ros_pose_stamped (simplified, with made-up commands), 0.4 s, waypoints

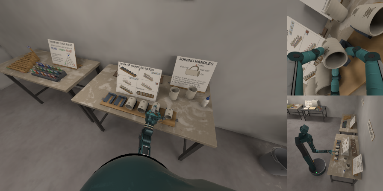R 519 -231 83, 77 -54 -34, -28 19 -94, 57, tips 0 -38 152, 32 18 152, -31 18 152. Base. Head -16 48. Camera 106 -22 766, 64 -18 -74, -27 -96 0
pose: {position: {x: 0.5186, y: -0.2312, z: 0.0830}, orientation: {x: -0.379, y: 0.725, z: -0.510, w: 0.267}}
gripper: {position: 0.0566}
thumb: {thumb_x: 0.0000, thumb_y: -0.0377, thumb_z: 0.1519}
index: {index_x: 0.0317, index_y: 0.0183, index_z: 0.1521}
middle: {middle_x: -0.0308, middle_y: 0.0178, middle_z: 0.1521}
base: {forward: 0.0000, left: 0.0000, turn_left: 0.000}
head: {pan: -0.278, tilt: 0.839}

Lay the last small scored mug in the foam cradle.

pose: {position: {x: 0.5181, y: -0.2333, z: 0.0769}, orientation: {x: -0.380, y: 0.725, z: -0.509, w: 0.266}}
gripper: {position: 0.0417}
thumb: {thumb_x: 0.0000, thumb_y: -0.0255, thumb_z: 0.1484}
index: {index_x: 0.0187, index_y: 0.0063, index_z: 0.1471}
middle: {middle_x: -0.0168, middle_y: 0.0088, middle_z: 0.1471}
head: {pan: -0.275, tilt: 0.839}
